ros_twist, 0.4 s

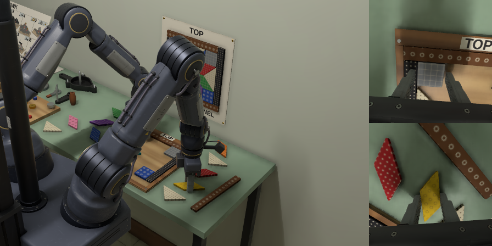R 385 -246 17, 0 0 -100, -71 -70 0, 34. L 489 53 27, 1 0 -100, 0 -100 0, 54. Camera -584 -902 991, 69 49 -54, 61 -79 5

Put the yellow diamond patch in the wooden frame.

right_twist: {linear: {x: 0.015, y: 0.049, z: 0.063}, angular: {x: -0.01, y: -0.01, z: 0.29}}
right_gripper: {position: 0.029}
left_twist: {linear: {x: -0.017, y: 0.051, z: 0.057}, angular: {x: 0.01, y: 0.01, z: 0.16}}
left_gripper: {position: 0.046}
